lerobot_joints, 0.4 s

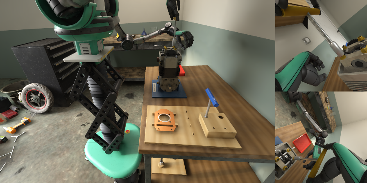R joints 113 19 -98 96 100 -45 -28, 455 131 1210, 46 3 -89, -14 99 -4, 96, tips 28 -11 120, 22 116 120, 5 117 125, -15 130 111, -34 115 94. L joints 18 23 0 93 84 -67 -60, 534 166 1041, 32 -49 -81, -42 69 -59, 16, tips 15 -31 124, 21 -62 125, 4 -62 125, -12 -63 122, -28 -65 109. Torso joints 377. Base. Camera 313 -736 1242, -11 85 -51, 99 9 -6
{"right_j1.pos": 112.7, "right_j2.pos": 18.7, "right_j3.pos": -98.2, "right_j4.pos": 96.2, "right_j5.pos": 100.2, "right_j6.pos": -44.7, "right_j7.pos": -28.1, "right_grip.pos": 100, "right_thumb_x.pos": 28.2, "right_thumb_y.pos": -10.7, "right_thumb_z.pos": 120.2, "right_index_x.pos": 21.9, "right_index_y.pos": 115.5, "right_index_z.pos": 120.0, "right_middle_x.pos": 4.6, "right_middle_y.pos": 117.0, "right_middle_z.pos": 124.7, "right_ring_x.pos": -15.4, "right_ring_y.pos": 130.4, "right_ring_z.pos": 111.0, "right_little_x.pos": -33.6, "right_little_y.pos": 115.2, "right_little_z.pos": 94.3, "left_j1.pos": 18.1, "left_j2.pos": 23.2, "left_j3.pos": 0.2, "left_j4.pos": 92.9, "left_j5.pos": 84.2, "left_j6.pos": -66.9, "left_j7.pos": -60.1, "left_grip.pos": 16, "left_thumb_x.pos": 14.9, "left_thumb_y.pos": -31.2, "left_thumb_z.pos": 124.4, "left_index_x.pos": 21.0, "left_index_y.pos": -61.9, "left_index_z.pos": 125.3, "left_middle_x.pos": 3.9, "left_middle_y.pos": -62.3, "left_middle_z.pos": 124.8, "left_ring_x.pos": -12.5, "left_ring_y.pos": -62.5, "left_ring_z.pos": 121.7, "left_little_x.pos": -27.8, "left_little_y.pos": -64.7, "left_little_z.pos": 109.2, "t1.pos": 376.5, "forward.pos": 0.0, "left.pos": 0.0, "turn_left.pos": 0.0}

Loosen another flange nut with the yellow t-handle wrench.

{"right_j1.pos": 113.0, "right_j2.pos": 19.7, "right_j3.pos": -98.7, "right_j4.pos": 98.0, "right_j5.pos": 98.3, "right_j6.pos": -43.3, "right_j7.pos": -26.8, "right_grip.pos": 100, "right_thumb_x.pos": 25.9, "right_thumb_y.pos": 1.3, "right_thumb_z.pos": 123.2, "right_index_x.pos": 22.1, "right_index_y.pos": 117.2, "right_index_z.pos": 119.0, "right_middle_x.pos": 5.1, "right_middle_y.pos": 102.3, "right_middle_z.pos": 128.1, "right_ring_x.pos": -15.7, "right_ring_y.pos": 130.5, "right_ring_z.pos": 110.7, "right_little_x.pos": -34.0, "right_little_y.pos": 116.0, "right_little_z.pos": 93.0, "left_j1.pos": 18.1, "left_j2.pos": 23.2, "left_j3.pos": 0.2, "left_j4.pos": 92.9, "left_j5.pos": 84.2, "left_j6.pos": -66.9, "left_j7.pos": -60.1, "left_grip.pos": 17, "left_thumb_x.pos": 15.0, "left_thumb_y.pos": -31.0, "left_thumb_z.pos": 124.0, "left_index_x.pos": 21.0, "left_index_y.pos": -62.1, "left_index_z.pos": 125.4, "left_middle_x.pos": 3.9, "left_middle_y.pos": -62.5, "left_middle_z.pos": 124.9, "left_ring_x.pos": -12.5, "left_ring_y.pos": -62.4, "left_ring_z.pos": 121.8, "left_little_x.pos": -27.7, "left_little_y.pos": -64.5, "left_little_z.pos": 109.2, "t1.pos": 376.5, "forward.pos": 0.0, "left.pos": 0.0, "turn_left.pos": 0.0}
